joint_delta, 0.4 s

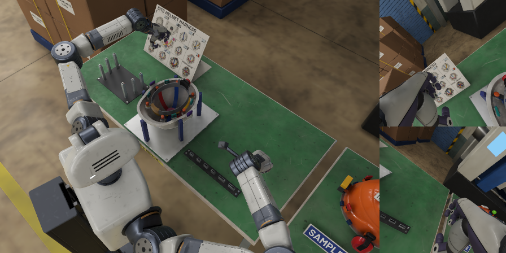R joints 129 47 -123 126 73 -57 73, 498 -152 1091, 0 1 -100, 98 19 0, 26, tips 17 18 107, 16 76 108, 6 43 74, -10 40 66, -22 39 60. L joints -45 99 48 81 88 -58 13, 552 596 1095, 0 0 -100, -97 -22 0, 27, tips 16 -18 106, 16 -76 108, 6 -44 74, -10 -40 66, -22 -39 60. Torso joints 727. Base. Camera 34 -455 2113, 31 47 -83, 84 -55 0

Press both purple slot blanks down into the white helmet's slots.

R501503499501502500497499i500500500m500500500r500500500l500500500 L502498501504497498503499t500500500i500500500m500500500r500500500l500500500 B494524597
